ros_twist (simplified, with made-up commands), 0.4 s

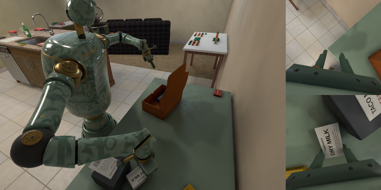R 395 -475 37, -1 -1 -100, -61 80 0, 57. L 471 351 132, 41 9 -91, 19 -98 -1, 40. Base. Camera 422 -737 638, -4 80 -60, 100 2 -5

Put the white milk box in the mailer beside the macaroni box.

right_twist: {linear: {x: 0.009, y: 0.045, z: 0.203}, angular: {x: 0.00, y: -0.01, z: -0.15}}
right_gripper: {position: 0.055}
left_twist: {linear: {x: 0.000, y: 0.000, z: 0.000}, angular: {x: 0.00, y: 0.00, z: 0.00}}
left_gripper: {position: 0.040}
cmd_vel: {linear: {x: 0.000, y: 0.000}, angular: {z: 0.000}}
